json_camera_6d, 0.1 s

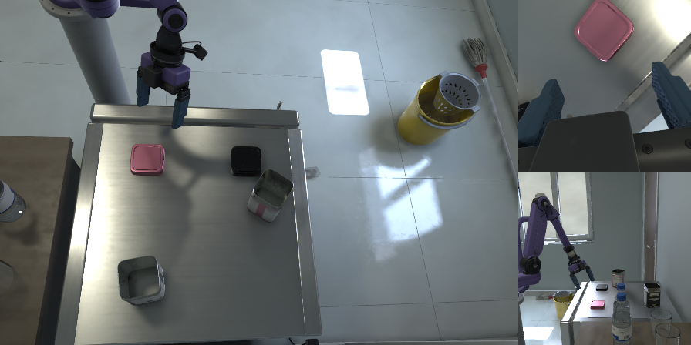R -222 -138 863, -27 74 62, -81 -52 27, 94. Camera 1726, 14 -40 -91
{"arm": {"position": [-0.222, -0.138, 0.863], "rotation": [-0.519, 0.432, -0.737, -0.813, -0.518, 0.268], "gripper": 0.094}}

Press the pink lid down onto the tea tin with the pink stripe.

{"arm": {"position": [-0.231, -0.130, 0.869], "rotation": [-0.432, 0.463, -0.774, -0.866, -0.452, 0.214], "gripper": 0.094}}
